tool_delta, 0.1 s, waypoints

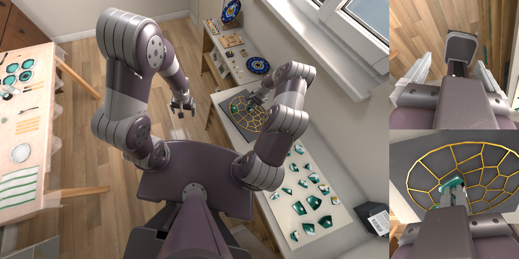R 387 764 469, 0 100 -1, 52 -1 -85, 12. L -59 628 344, 0 100 0, 99 0 -17, 94. Base. Camera 1592, 0 93 36, 100 0 0

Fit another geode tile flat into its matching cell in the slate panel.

R501498510501500501488 L500501500 B500500500
